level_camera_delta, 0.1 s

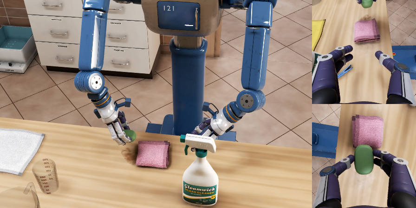R -149 1028 1034, 40 91 -7, -1 -7 -100, 42, tips 0 -31 145, 12 27 146, -12 30 146. L 77 1019 991, -71 70 3, 18 15 97, 53, tips 0 36 146, 12 -34 147, -12 -35 146. Camera 1113, -3 66 75, 100 5 0

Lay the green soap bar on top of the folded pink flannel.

R548499494500501499486t500509498i500495499m500491498 L499500500500500500501t500500500i500500500m500500501
